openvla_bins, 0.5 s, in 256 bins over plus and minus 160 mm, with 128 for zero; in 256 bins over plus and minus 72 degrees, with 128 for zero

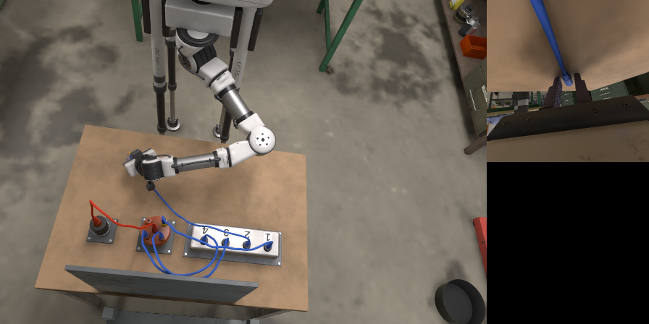R -407 -15 1335, -53 -17 83, -77 51 -39, 25. Base. Camera 1256, 16 -44 -88

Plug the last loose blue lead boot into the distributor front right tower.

128 128 128 128 128 128 0 128 128 128
